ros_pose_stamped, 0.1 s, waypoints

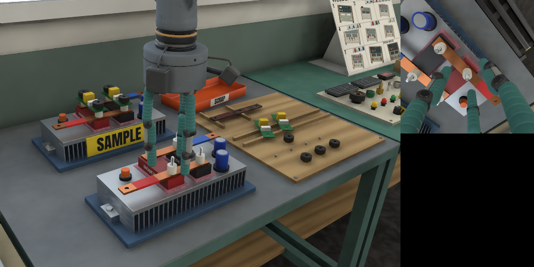R 442 -384 116, 0 1 -100, 0 100 1, 56. Camera 829 139 494, -58 -68 -45, -78 63 6
pose: {position: {x: 0.4425, y: -0.3837, z: 0.1160}, orientation: {x: 0.000, y: 1.000, z: 0.004, w: 0.001}}
gripper: {position: 0.0555}

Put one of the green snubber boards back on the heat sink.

pose: {position: {x: 0.4407, y: -0.3847, z: 0.1420}, orientation: {x: 0.005, y: 1.000, z: 0.002, w: 0.001}}
